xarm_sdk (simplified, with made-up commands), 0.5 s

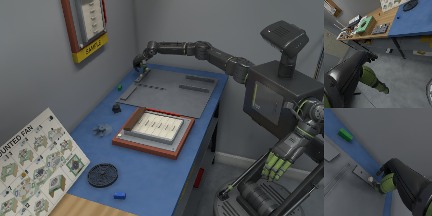R 332 -839 858, -20 -21 -95, 67 -74 2, 14, tips 15 27 124, 15 67 125, 7 43 74, -10 40 66, -21 40 59. L 321 299 1001, 0 0 -100, -100 0 0, 96, tips 15 12 123, 21 -106 124, 4 -106 125, -13 -107 122, -28 -104 102. Base. Camera 976 776 1744, -36 -74 -56, -89 46 -3
right.set_servo_cartesian([331.6, -839.3, 857.6, 178.5, 17.2, 41.5])
right.set_gripper_position(120)
right.move_thumb(15.0, 26.6, 124.2)
right.move_index(14.8, 67.2, 125.4)
right.move_middle(6.7, 43.3, 74.4)
right.move_ring(-9.8, 40.2, 65.9)
right.move_little(-21.5, 39.5, 59.0)
left.set_servo_cartesian([320.6, 299.0, 1001.0, 179.9, 0.1, -90.0])
left.set_gripper_position(850)
left.move_thumb(15.1, 12.0, 123.1)
left.move_index(21.1, -105.7, 124.2)
left.move_middle(4.0, -106.2, 125.3)
left.move_ring(-12.5, -106.9, 121.5)
left.move_little(-28.1, -104.4, 102.2)
base.move(0.0, 0.0, 0.0)

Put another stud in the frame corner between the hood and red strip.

right.set_servo_cartesian([330.9, -839.1, 844.8, 178.5, 17.2, 41.4])
right.set_gripper_position(121)
right.move_thumb(15.6, 26.4, 124.2)
right.move_index(14.6, 66.8, 125.3)
right.move_middle(6.6, 43.3, 74.5)
right.move_ring(-9.8, 40.3, 66.1)
right.move_little(-21.3, 39.5, 59.1)
left.set_servo_cartesian([320.7, 299.2, 1000.9, 179.9, 0.1, -90.0])
